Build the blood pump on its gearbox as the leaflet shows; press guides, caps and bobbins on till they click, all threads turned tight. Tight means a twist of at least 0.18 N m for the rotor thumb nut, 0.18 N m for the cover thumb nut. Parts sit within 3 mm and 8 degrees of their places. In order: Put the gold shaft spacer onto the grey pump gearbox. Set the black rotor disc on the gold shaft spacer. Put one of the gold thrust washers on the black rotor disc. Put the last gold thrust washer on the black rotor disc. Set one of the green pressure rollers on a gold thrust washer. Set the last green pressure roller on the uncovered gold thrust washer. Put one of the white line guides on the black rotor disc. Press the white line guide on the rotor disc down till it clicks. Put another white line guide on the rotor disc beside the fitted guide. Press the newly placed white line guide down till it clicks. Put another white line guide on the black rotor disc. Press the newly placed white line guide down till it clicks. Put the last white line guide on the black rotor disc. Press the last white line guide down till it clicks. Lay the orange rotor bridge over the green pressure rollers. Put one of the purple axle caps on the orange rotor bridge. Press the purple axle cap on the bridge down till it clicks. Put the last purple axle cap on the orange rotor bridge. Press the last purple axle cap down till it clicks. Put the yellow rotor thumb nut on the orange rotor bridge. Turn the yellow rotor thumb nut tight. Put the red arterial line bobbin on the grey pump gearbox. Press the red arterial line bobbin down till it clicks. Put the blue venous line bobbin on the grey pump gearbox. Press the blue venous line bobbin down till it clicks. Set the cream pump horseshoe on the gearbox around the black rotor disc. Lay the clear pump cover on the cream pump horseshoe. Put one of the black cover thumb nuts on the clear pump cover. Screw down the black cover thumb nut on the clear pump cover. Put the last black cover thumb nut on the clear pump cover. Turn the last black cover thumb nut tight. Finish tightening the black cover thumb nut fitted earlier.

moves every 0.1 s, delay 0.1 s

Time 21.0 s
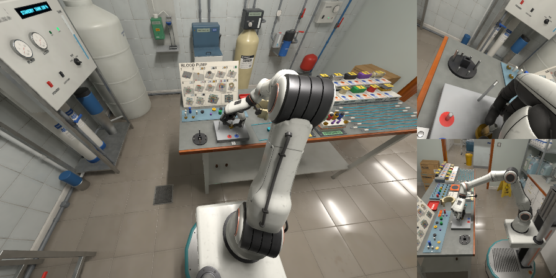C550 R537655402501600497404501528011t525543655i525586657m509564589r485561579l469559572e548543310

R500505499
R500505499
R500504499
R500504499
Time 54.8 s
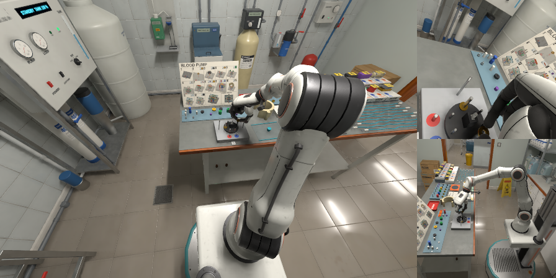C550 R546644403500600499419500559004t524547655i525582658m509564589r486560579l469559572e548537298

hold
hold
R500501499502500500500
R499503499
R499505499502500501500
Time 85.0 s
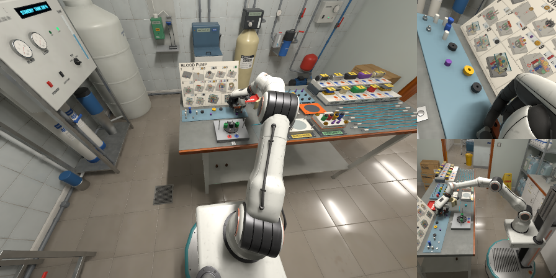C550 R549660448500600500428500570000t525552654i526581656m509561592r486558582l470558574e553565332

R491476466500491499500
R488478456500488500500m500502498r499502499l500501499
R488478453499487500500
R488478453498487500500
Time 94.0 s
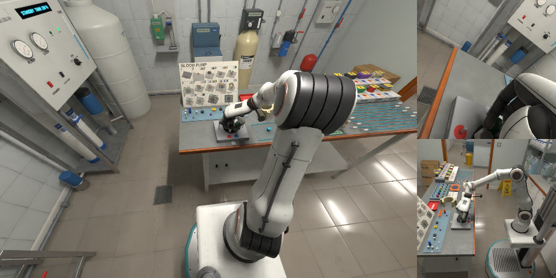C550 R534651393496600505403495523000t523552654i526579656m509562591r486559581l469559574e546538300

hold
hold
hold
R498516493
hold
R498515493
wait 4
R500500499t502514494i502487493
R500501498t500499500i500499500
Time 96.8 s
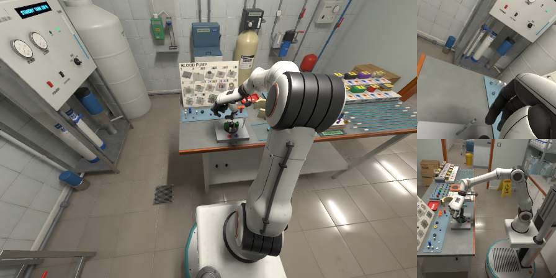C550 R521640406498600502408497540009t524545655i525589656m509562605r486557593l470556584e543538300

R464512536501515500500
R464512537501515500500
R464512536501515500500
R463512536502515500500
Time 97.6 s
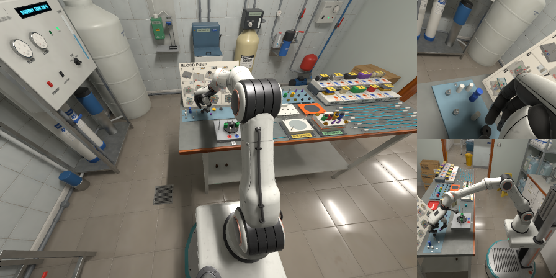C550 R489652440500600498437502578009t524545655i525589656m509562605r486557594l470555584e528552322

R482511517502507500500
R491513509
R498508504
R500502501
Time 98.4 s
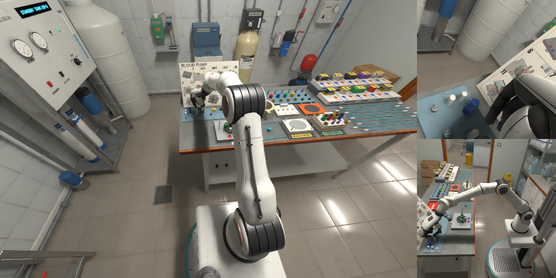C550 R483657446500600500442500581009t524545655i525589656m509562605r486557594l470555584e525557326

hold
R502499499
hold
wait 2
R497504497500501500500
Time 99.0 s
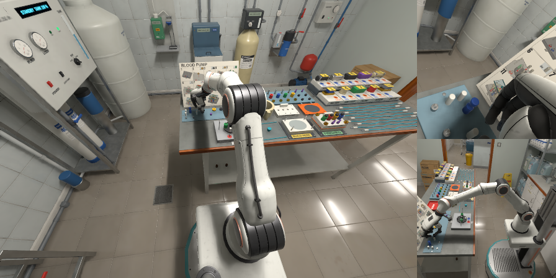C550 R483657446500600500442500581009t524545655i525589656m509562605r486557594l470555584e525557326

R495508495
R495510495
R497509497
R499508498
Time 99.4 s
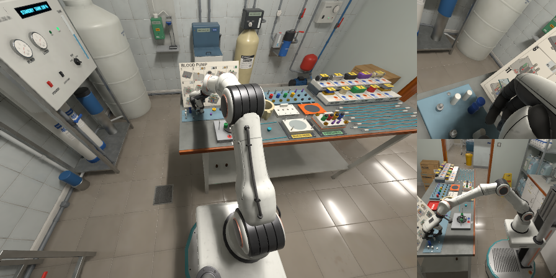C550 R481661444501600500443501582009t524545655i525589656m509562605r486557594l470555584e524557326

R500505499501500500500
hold
hold
R501499499
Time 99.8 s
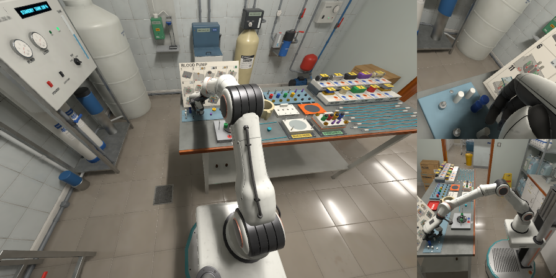C550 R481663444501600500443500582009t524545655i525589656m509562605r486557594l470555584e524557326

hold
Rt500503500i500497500
Rt500505500i500495500
hold
Rt500503500i500495500
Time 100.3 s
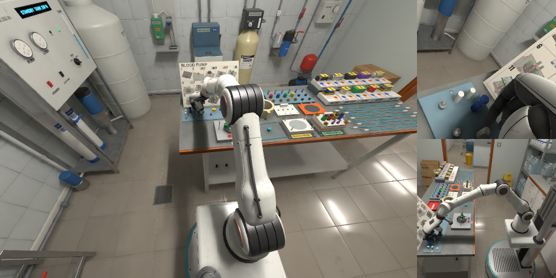C550 R481663444501600500443500582004t524548655i525586657m509562605r486557594l470555584e524557326

Rt500502500i500495500
Rt500502500i501495500
Rt500503500i501495500
Rt500500499i500499499
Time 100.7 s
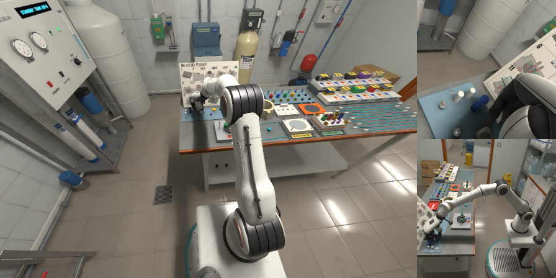C550 R481663444501600500443500582000t524550655i526582657m509562605r486557594l470555584e524557326

Rt500502498i500497498m500500498r500500498l500500499
Rt501504497i501496497m500500495r500500496l501500496
Ri501495497r500500496
Rt501506498i501495498m500500495r500500496l501501496
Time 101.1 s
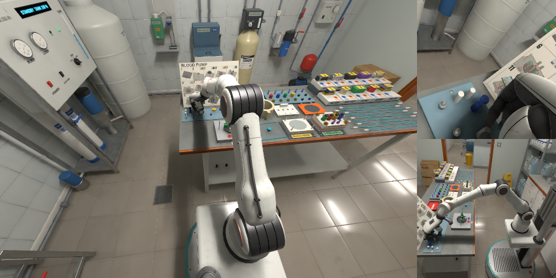C550 R481663444501600500443500582000t524551654i526580656m509562601r486557590l470555581e524557326

Rm500500496r500500496l501501496
Rm500500496r500500496
Rm500500496r500501496l500501497
R501497499m500500496r499501496l500501497
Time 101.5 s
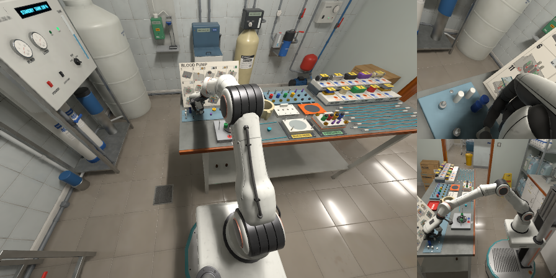C550 R481663444501600500443500582000t524552654i526580657m509562596r487557586l470557577e524557326

R502486498m500500496r499501496l500501497
R505474496m500500496r499501496l500501497
R514469488500497500500
R524472480499494500500m500501497r500502498l500501498
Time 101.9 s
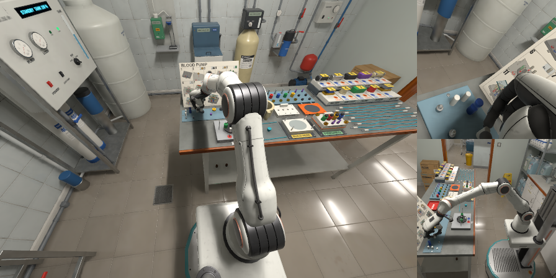C550 R484654442501600501441500581000t524552654i526580657m509562591r486558581l469558574e526553322

R532479474499492500500
R537486470499490500500i501494497m500502498r500502499l500501499
R539490468499489500500
R540490467499489500500r499502499
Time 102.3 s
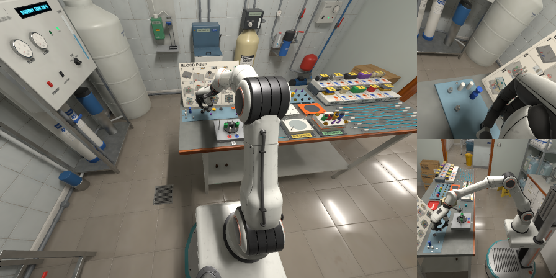C550 R497647432501600501432500573000t524552654i526580656m509563589r486560580l469559572e531546315

R539489467499490500500
R539489467498490500500
R539490467498490500500
R539490468498490500500
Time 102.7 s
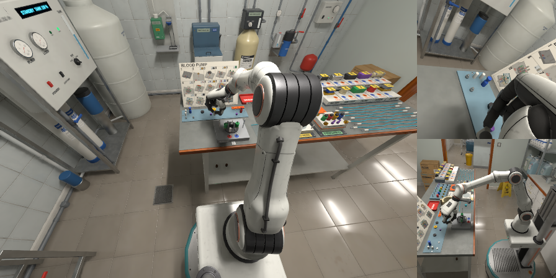C550 R516642416500600502420499560000t524552654i526580656m509564589r485561579l469559572e539539303

R539490468498490500500
R538491468498489499500
R537492469498489499500
R535493471498489499500
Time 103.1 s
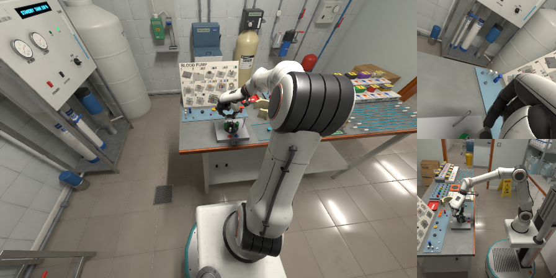C550 R532638403500600502412499547000t524552654i526580656m509564589r485561579l469559572e544536296

R529502476498492500500
R522512481497495500500
R514519488
R507520494
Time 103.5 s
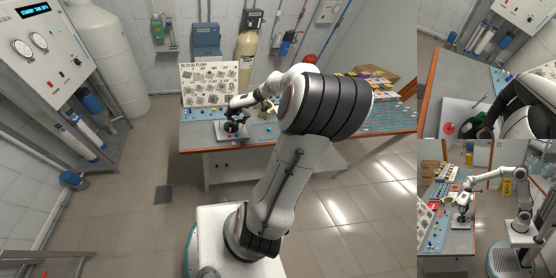C550 R542642394500600501408500540000t524552654i526580656m509564589r485561579l469559572e547536295

R502513497
R500504499
hold
R500499499
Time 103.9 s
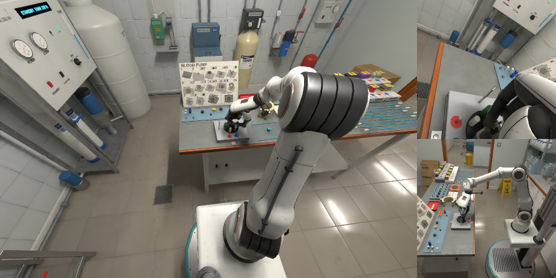C550 R542646394500600500408500540000t524552654i526580656m509564589r485561579l469559572e547536296

hold
hold
hold
R499499499
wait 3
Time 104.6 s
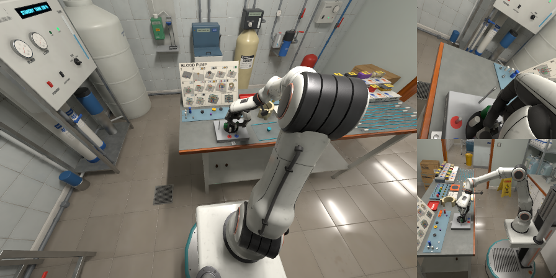C550 R542646394500600500408501540000t524552654i526580656m509564589r485561579l469559572e547536296

R500500499
R500502500501500501500
R501504500
R501505499501500501500
R500504499
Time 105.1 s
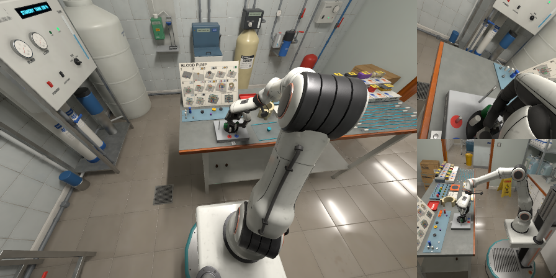C550 R542647394499600500408499539000t524552654i526580656m509564589r485561579l469559572e547537297

R500504499
R500504499
R500504499
R500504499
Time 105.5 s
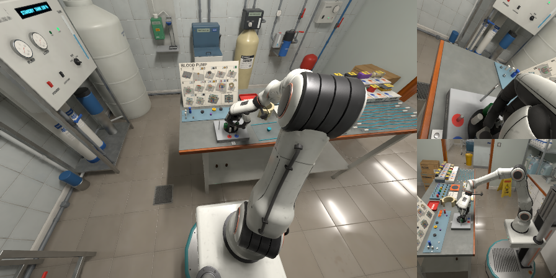C550 R542649394499600501408499539000t524552654i526580656m509564589r485561579l469559572e548537298

R500504499
R500503499
hold
hold
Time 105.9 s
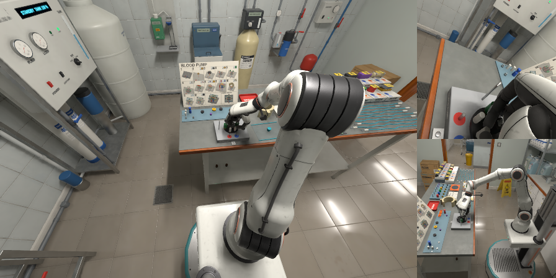C550 R542651394499600501408499539000t524552654i526580656m509564589r485561579l469559572e548537298

hold
R500498499t501502499i500497499
Rt500500499i500499500
Rt500499500i500501500
Rt500499500i500502500
R500498499t500498500i500502500
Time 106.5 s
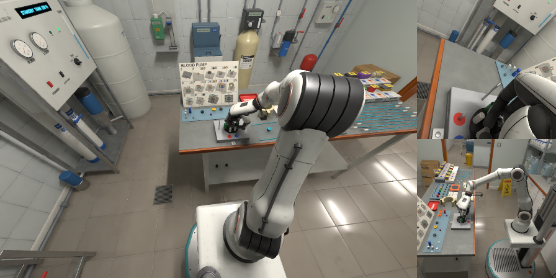C550 R542651394499600501408499539001t524550654i526581657m509564589r485561579l469559572e548537298

R499497498
hold
Rt500501500i500502499m500499505r500499502l500499502
Rm500499508r500497509l501497507
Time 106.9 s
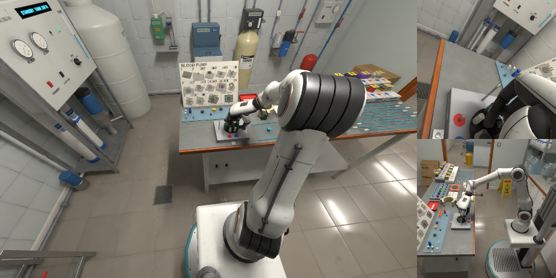C550 R542650394499600501408499539004t524548654i526583657m509564589r485561579l469559572e548537298

Rt500500501i499502500m500499508r500499507l501498505
Rt500503501i500497501m500499513r500498512l502497510
Rt500505501i500496501m500499510
Rt500505500i501495500
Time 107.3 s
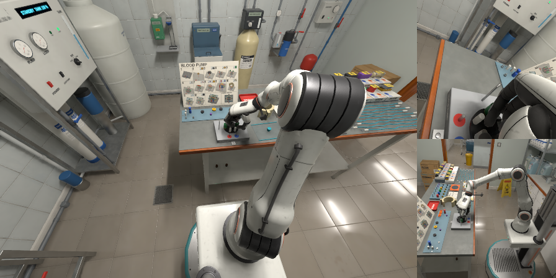C550 R542650394499600501408499539001t524550655i525583657m509562602r486558591l470556581e548537298

Rt500504500i501494500
Rt500499500i501494500
Rt500498499i500498499
R500502499t501509494i501491494m500500498r500500498l500501498
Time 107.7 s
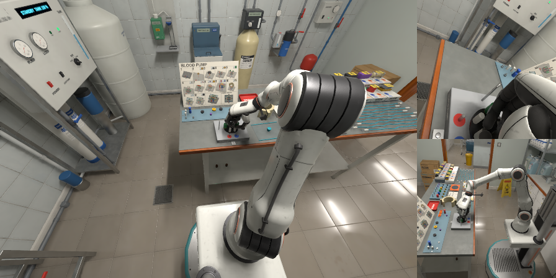C550 R542650394499600501408499539000t524552656i526578658m509562605r486557594l470555585e548537298

R500505498t503520489i503484489m500499495r500500496l501500497
R500506497t504528485i505477485r500500496l501501496
R499509496m500500495r500500496l501501496
R499511496m500500495r500500496l501501496
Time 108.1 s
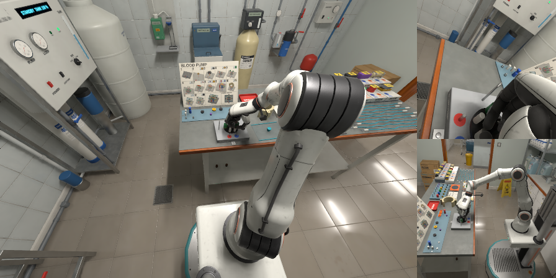C550 R542651394499600501408498540000t524552654i527578657m509561601r486557591l470555582e548537298

R499513495499499500500i505476484r500500496l501501497
R499514495m500500496r500501496l500501497
R499515495m500500496r500501496l500501497
R498515494
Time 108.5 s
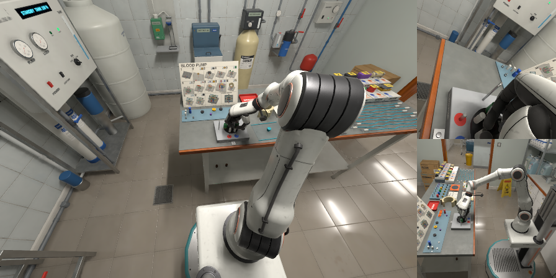C550 R541651394498600501408498539000t524552654i526578656m509561596r486558585l470557577e548537298

Rt505527486m500500496r500501496l500501497
R498516494
Ri505476485m500501497r500501497l500501498
Rm500502498r499502498l500501499
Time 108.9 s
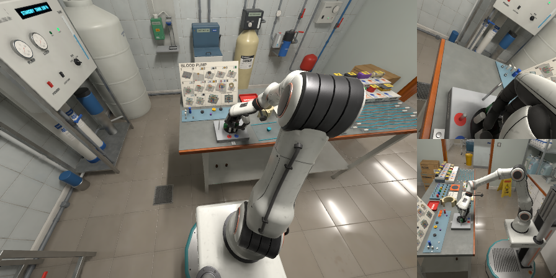C550 R541651394498600501408498539000t524552654i526579656m509562591r486559581l469558573e548537299

hold
hold
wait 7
R500500499t502514494i502487493
R501501499t500500499i500499500
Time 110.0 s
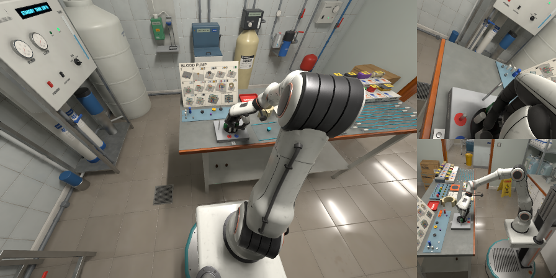C550 R541651394499600501408498539000t523552654i526579656m509563589r485560580l469559573e548537298

R501501498t500498499i500501499
R500499498t500498500i500502500
Rt500497500i500503500
Rt500495500i499506500m500499502r500499502l500499502
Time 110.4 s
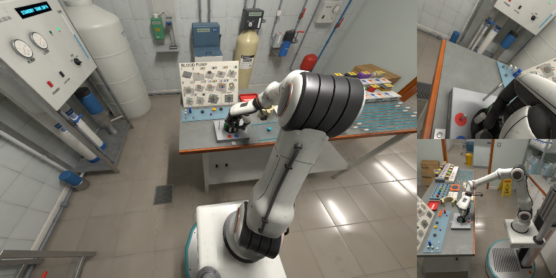C550 R542651393499600500408499539000t523550654i526580656m509563589r485560580l469559573e548537298

Rt500495500i499507500m500499508r500498506l500500504
Rt501497501m500498510r500499505l501497507
Rm500499510r500498510l501499504
R500497499t501499501i500502500m500500504r500499507l502496505
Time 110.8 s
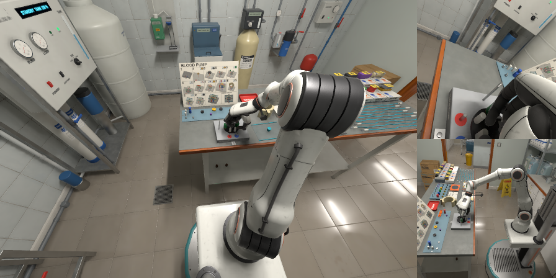C550 R542651393499600500408499539007t524546654i525587656m509561599r486558587l469557579e548537298

R498486500m500500503r500499507l501499505
R494475503m499500503l501498504
R480476512
R466486520m500501503l500500502
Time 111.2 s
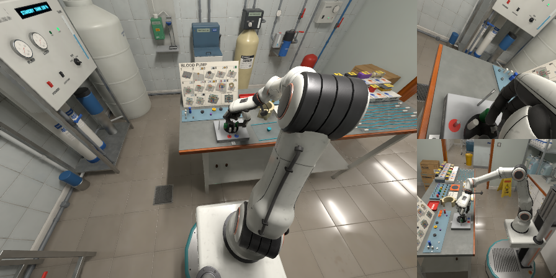C550 R537643396499600501408498539009t524545655i525589656m509561603r486557594l470555583e546536297

R458497525500499500500m500501502
R456504527500499500500
R454507528
R455508526501499500500
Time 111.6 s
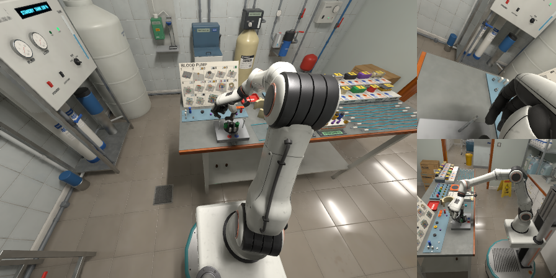C550 R519643408500600499408500538009t524545655i525589656m509562605r486557594l469555585e541540305

R454508527
R455508527
R455507527502500501500
R456507527502499501500
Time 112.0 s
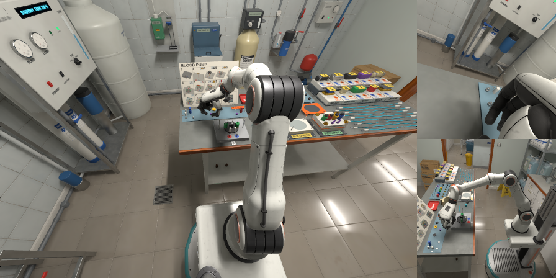C550 R498647420500600499407501537009t524545655i525589656m509562605r486557594l469555585e535547316

R456508527
R455508527
R455508527502499500500
R456507527
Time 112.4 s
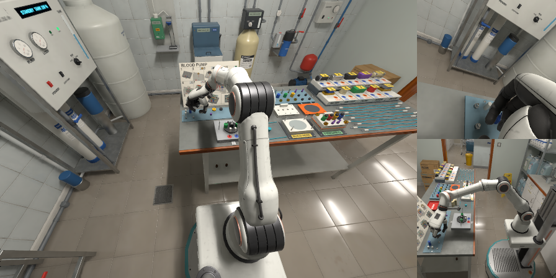C550 R479651432501600499406501535009t524545655i525589656m509562605r486557594l469555585e527558327

R459507525
R464507523
R476510515501499501500
R487512508
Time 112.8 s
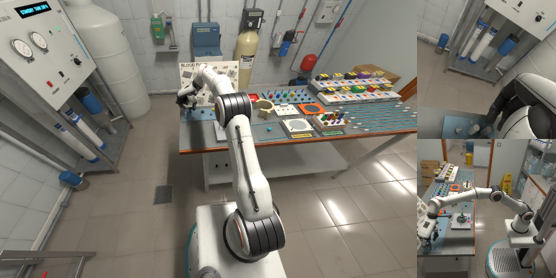C550 R463654441501600499406502534009t525545655i525589656m509562605r486557594l469555585e519572336

R496508504
hold
hold
hold
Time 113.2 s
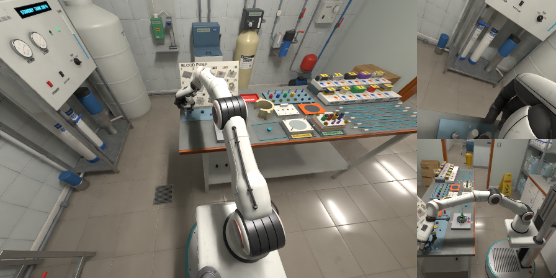C550 R462657443501600500406501534009t525545655i525589656m509562605r486557594l469555585e519574337

hold
hold
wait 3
R500504495
R500509492501500500500
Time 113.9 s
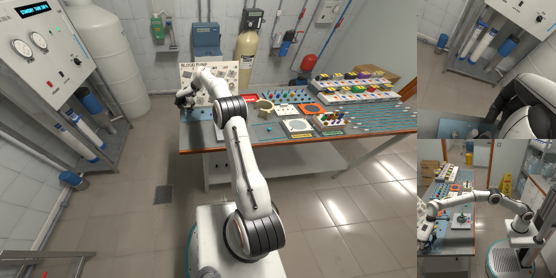C550 R462658442500600500406501534009t524545655i525589656m509562605r486557594l469555585e519573337

R499510493
R500509495
R501507497
R501505499
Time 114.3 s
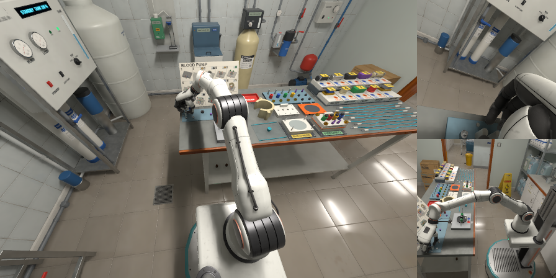C550 R461662440501600501406500534009t525545655i525589656m509562605r486557594l469555585e519571336

R501502500
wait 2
Rt500503500i500497500
Rt500505500i500495500
hold
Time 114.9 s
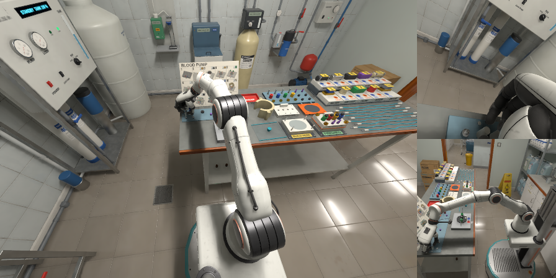C550 R461663440501600501406500534009t525545655i525589656m509562605r486557594l469555585e519572336

Rt500503500i501495500
Rt500502500i501495500
Rt500502500i501495500
Rt500503500i500495500
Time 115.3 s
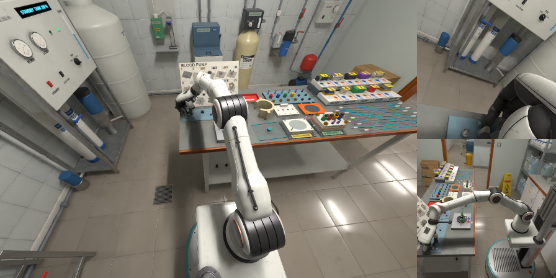C550 R461663440501600501406500534001t525550655i526583657m509562605r486557594l469555585e519572336

Rt500500499i500499499
Rt500503498i500497498m500500498r500500497l501501498
Rt501505497i501495497m500500495r500500496l501501496
Rr500500496
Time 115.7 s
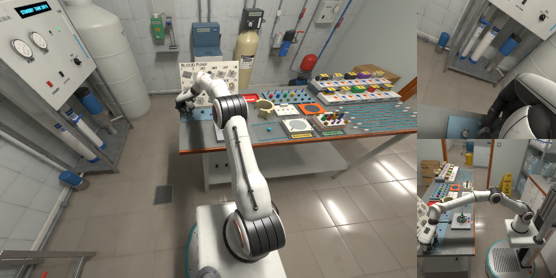C550 R461663440501600501406500534000t524550655i526581657m509562605r486557593l469555584e519572336

Rt501506498i501494498m500500495r500500496l501501496
Rm500500496r500500496l501501496
Rm500500496r500501496
Rm500500496r500501496l500501497
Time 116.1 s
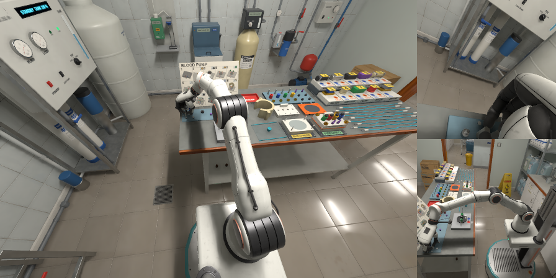C550 R461663440501600501406500534000t525551654i526580657m509562598r486557587l470557578e519572336

R501497499m500500496r500501496l500501497
R502485498m500500496r500501496l500501497
R506472497m500500496r500501496l500501497
R518464493
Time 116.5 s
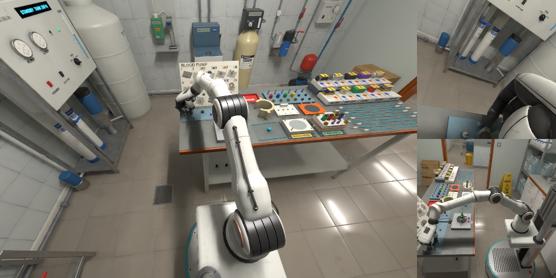C550 R462659440501600501406500534000t525551654i526580657m509562593r486558582l469558575e519569334

R529467487i501494497m500501497r499502498l500501498
R540476483499498500500
R546487480499497500500
R549495480499498500500m500501500r500502499
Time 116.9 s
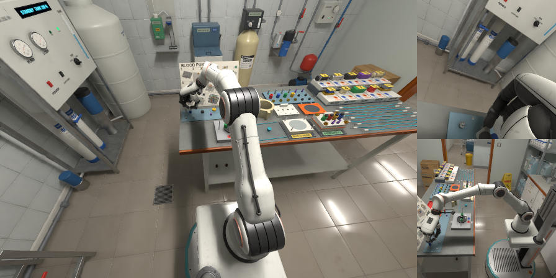C550 R476647435500600501405500533000t525551655i526580657m509563589r486560580l469560572e527558327

R549496479499498500500
R549496479499497499500
R548496479
R548497479498498499500
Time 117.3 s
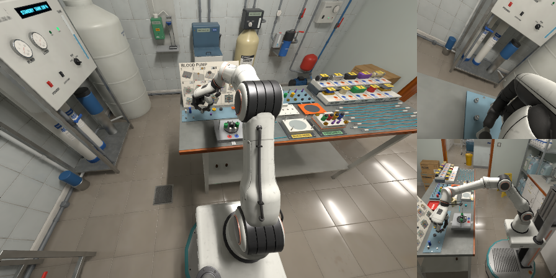C550 R494645427500600502405499530000t525551655i526580657m509564589r486561579l469560572e533551321

R549497479498497500500
R548497479
R548497479498498499500
R545497481499498499500
